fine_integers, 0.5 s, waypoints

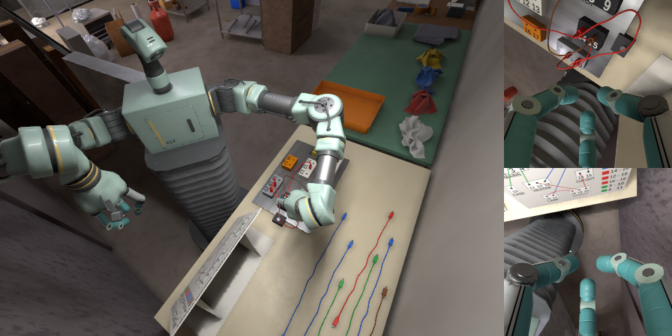R 436 -122 468, 0 0 -100, -1 -100 0, 23, tips 0 -20 147, 17 10 146, -17 9 146. L 428 309 242, -57 -4 -82, 82 5 -57, 24, tips 0 20 147, 17 -10 147, -17 -10 147. Base. Camera 762 154 947, -59 8 -80, 27 96 -10
43557,-12231,46751,31409,-102,-63,2260,0,-1971,14685,1659,951,14640,-1655,948,14644,42849,30890,24208,-18293,-19376,6062,2381,0,1989,14698,1738,-1010,14705,-1697,-1007,14679,0,0,0

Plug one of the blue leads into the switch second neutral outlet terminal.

43699,-12332,46687,31413,-108,-87,2303,0,-1980,14684,1682,973,14652,-1678,971,14656,43305,32746,23331,-17547,-21540,5485,1312,0,1657,14482,1291,-780,14490,-1367,-791,14462,-6,17,3
